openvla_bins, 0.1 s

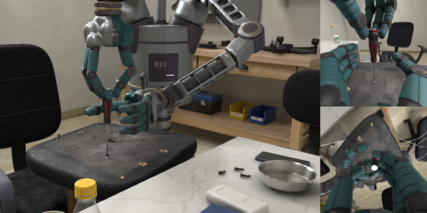R -164 -53 1238, -2 97 24, -95 5 -30, 18, tips 0 -21 231, 37 7 232, 0 25 234, -37 21 234. L -167 30 1285, -61 20 -77, -80 -16 58, 131, tips 0 86 232, 37 -71 235, 0 -73 235, -37 -70 235. Camera 461, 1 -97 -25

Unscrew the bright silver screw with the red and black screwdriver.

130 127 130 129 86 117 4 128 128 128 128 128 128 128 128 128 128 128 128 128 128 128 128 128 128 140 128 126 128 128 131 128 128 131 128 128 131 128
